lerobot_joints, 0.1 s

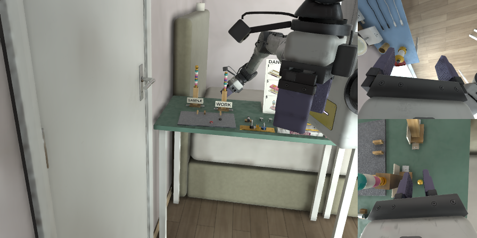R joints 47 96 -130 46 47 58 -120, 144 -880 77, 71 -5 -70, -7 -100 0, 27. L joints 10 116 11 118 -59 93 -10, 342 432 451, 6 0 -100, -63 -77 -4, 94. Torso joints 541. Camera 544 833 598, -8 -93 -36, -100 8 2
{"right_j1.pos": 46.5, "right_j2.pos": 95.8, "right_j3.pos": -130.2, "right_j4.pos": 46.4, "right_j5.pos": 47.5, "right_j6.pos": 58.3, "right_j7.pos": -119.7, "right_grip.pos": 29, "left_j1.pos": 10.3, "left_j2.pos": 116.1, "left_j3.pos": 11.3, "left_j4.pos": 117.7, "left_j5.pos": -58.5, "left_j6.pos": 93.4, "left_j7.pos": -9.6, "left_grip.pos": 100, "t1.pos": 541.2}

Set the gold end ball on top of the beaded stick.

{"right_j1.pos": 41.4, "right_j2.pos": 92.6, "right_j3.pos": -130.8, "right_j4.pos": 43.7, "right_j5.pos": 53.6, "right_j6.pos": 60.6, "right_j7.pos": -121.4, "right_grip.pos": 29, "left_j1.pos": 10.3, "left_j2.pos": 116.0, "left_j3.pos": 11.2, "left_j4.pos": 117.8, "left_j5.pos": -58.6, "left_j6.pos": 93.3, "left_j7.pos": -9.5, "left_grip.pos": 100, "t1.pos": 541.7}
